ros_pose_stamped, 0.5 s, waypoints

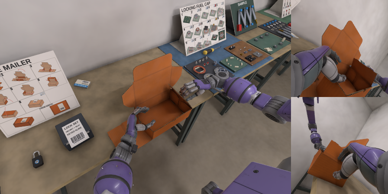R 477 -150 896, 17 77 -62, 13 60 79, 45, tips 15 16 125, 21 77 125, 4 77 125, -13 77 122. L 486 82 909, -3 -98 -19, -95 8 -30, 47, tips 15 -16 124, 21 -77 125, 4 -78 125, -13 -78 122. Base. Camera 183 341 1520, 51 -39 -77, -57 -82 3
right_pose: {position: {x: 0.4772, y: -0.1504, z: 0.8961}, orientation: {x: 0.097, y: 0.894, z: 0.435, w: 0.049}}
right_gripper: {position: 0.0455}
right_thumb: {thumb_x: 0.0153, thumb_y: 0.0162, thumb_z: 0.1248}
right_index: {index_x: 0.0209, index_y: 0.0766, index_z: 0.1254}
right_middle: {middle_x: 0.0043, middle_y: 0.0768, middle_z: 0.1251}
right_ring: {ring_x: -0.0126, ring_y: 0.0773, ring_z: 0.1215}
left_pose: {position: {x: 0.4856, y: 0.0818, z: 0.9092}, orientation: {x: 0.446, y: -0.630, z: 0.509, w: 0.381}}
left_gripper: {position: 0.0469}
left_thumb: {thumb_x: 0.0148, thumb_y: -0.0156, thumb_z: 0.1243}
left_index: {index_x: 0.0208, index_y: -0.0774, index_z: 0.1253}
left_middle: {middle_x: 0.0041, middle_y: -0.0776, middle_z: 0.1250}
left_ring: {ring_x: -0.0125, ring_y: -0.0781, ring_z: 0.1217}
base: {forward: 0.0000, left: 0.0000, turn_left: 0.000}

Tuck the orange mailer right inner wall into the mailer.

right_pose: {position: {x: 0.4775, y: -0.1159, z: 0.8980}, orientation: {x: 0.044, y: 0.964, z: 0.264, w: 0.011}}
right_gripper: {position: 0.0465}
right_thumb: {thumb_x: 0.0147, thumb_y: 0.0162, thumb_z: 0.1246}
right_index: {index_x: 0.0211, index_y: 0.0768, index_z: 0.1259}
right_middle: {middle_x: 0.0043, middle_y: 0.0778, middle_z: 0.1251}
right_ring: {ring_x: -0.0126, ring_y: 0.0784, ring_z: 0.1215}
left_pose: {position: {x: 0.4829, y: 0.0814, z: 0.8976}, orientation: {x: 0.448, y: -0.623, z: 0.509, w: 0.389}}
left_gripper: {position: 0.0536}
left_thumb: {thumb_x: 0.0071, thumb_y: -0.0090, thumb_z: 0.1235}
left_index: {index_x: 0.0208, index_y: -0.0776, index_z: 0.1253}
left_middle: {middle_x: 0.0041, middle_y: -0.0777, middle_z: 0.1250}
left_ring: {ring_x: -0.0148, ring_y: -0.0771, ring_z: 0.1218}
base: {forward: -0.0001, left: 0.0000, turn_left: 0.000}
